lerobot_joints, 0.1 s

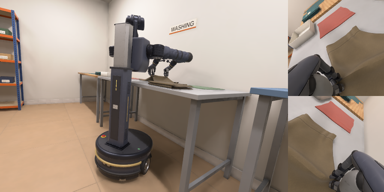R joints 88 41 -89 79 109 -57 -28, 615 -139 877, -5 5 -100, 48 88 2, 0, tips 14 35 125, 21 49 125, 5 51 126, -13 47 122, -28 49 109. L joints 99 -4 -99 99 82 -115 162, 431 -41 878, 8 -1 -100, -48 -88 -2, 1, tips 18 -35 125, 22 -52 126, 5 -51 125, -13 -47 122, -27 -49 110. Torso joints 576. Base. Camera -1012 -653 879, 89 43 -16, 45 -89 8
{"right_j1.pos": 88.5, "right_j2.pos": 40.5, "right_j3.pos": -88.7, "right_j4.pos": 79.1, "right_j5.pos": 108.9, "right_j6.pos": -57.0, "right_j7.pos": -27.7, "right_grip.pos": 0, "right_thumb_x.pos": 14.4, "right_thumb_y.pos": 34.8, "right_thumb_z.pos": 124.8, "right_index_x.pos": 20.6, "right_index_y.pos": 49.2, "right_index_z.pos": 125.2, "right_middle_x.pos": 4.6, "right_middle_y.pos": 50.9, "right_middle_z.pos": 125.7, "right_ring_x.pos": -12.9, "right_ring_y.pos": 47.4, "right_ring_z.pos": 121.6, "right_little_x.pos": -27.6, "right_little_y.pos": 48.7, "right_little_z.pos": 109.0, "left_j1.pos": 98.7, "left_j2.pos": -4.2, "left_j3.pos": -98.8, "left_j4.pos": 98.5, "left_j5.pos": 82.0, "left_j6.pos": -115.1, "left_j7.pos": 162.1, "left_grip.pos": 1, "left_thumb_x.pos": 18.0, "left_thumb_y.pos": -35.3, "left_thumb_z.pos": 124.7, "left_index_x.pos": 22.1, "left_index_y.pos": -51.8, "left_index_z.pos": 126.1, "left_middle_x.pos": 4.8, "left_middle_y.pos": -51.2, "left_middle_z.pos": 124.9, "left_ring_x.pos": -12.8, "left_ring_y.pos": -47.3, "left_ring_z.pos": 122.3, "left_little_x.pos": -27.1, "left_little_y.pos": -48.9, "left_little_z.pos": 109.7, "t1.pos": 575.8, "forward.pos": 0.0, "left.pos": 0.0, "turn_left.pos": 0.0}

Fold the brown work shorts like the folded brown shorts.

{"right_j1.pos": 88.7, "right_j2.pos": 40.6, "right_j3.pos": -89.3, "right_j4.pos": 79.2, "right_j5.pos": 109.2, "right_j6.pos": -56.7, "right_j7.pos": -27.8, "right_grip.pos": 0, "right_thumb_x.pos": 18.7, "right_thumb_y.pos": 68.5, "right_thumb_z.pos": 109.7, "right_index_x.pos": 19.1, "right_index_y.pos": 31.1, "right_index_z.pos": 117.2, "right_middle_x.pos": 4.9, "right_middle_y.pos": 41.2, "right_middle_z.pos": 120.5, "right_ring_x.pos": -12.9, "right_ring_y.pos": 47.4, "right_ring_z.pos": 121.6, "right_little_x.pos": -27.6, "right_little_y.pos": 48.7, "right_little_z.pos": 109.0, "left_j1.pos": 98.5, "left_j2.pos": -4.2, "left_j3.pos": -98.8, "left_j4.pos": 98.6, "left_j5.pos": 81.8, "left_j6.pos": -115.1, "left_j7.pos": 162.2, "left_grip.pos": 0, "left_thumb_x.pos": 18.9, "left_thumb_y.pos": -68.4, "left_thumb_z.pos": 109.6, "left_index_x.pos": 18.2, "left_index_y.pos": -29.9, "left_index_z.pos": 115.9, "left_middle_x.pos": 5.0, "left_middle_y.pos": -43.0, "left_middle_z.pos": 120.6, "left_ring_x.pos": -12.8, "left_ring_y.pos": -47.3, "left_ring_z.pos": 122.3, "left_little_x.pos": -27.1, "left_little_y.pos": -48.9, "left_little_z.pos": 109.7, "t1.pos": 582.2, "forward.pos": 0.0, "left.pos": 0.0, "turn_left.pos": 0.0}
